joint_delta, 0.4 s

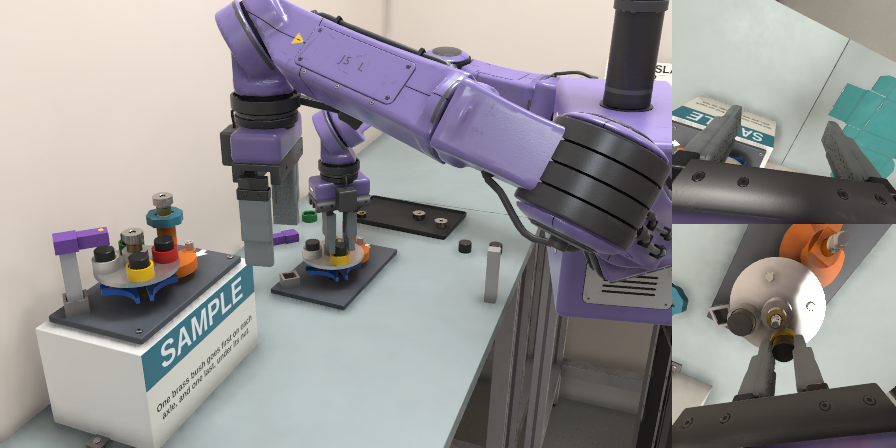R joints 97 38 82 106 -54 -103 -20, 469 -102 98, 0 0 -100, -87 -50 0, 24. L joints 156 60 45 98 -14 -128 75, 450 351 324, 0 0 -100, 0 100 0, 94. Torso joints 693. Base. Camera 239 1045 653, 18 -90 -41, -98 -20 -1

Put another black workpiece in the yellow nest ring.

R495499497499491507497491 L499499500500500500500500 B500500500
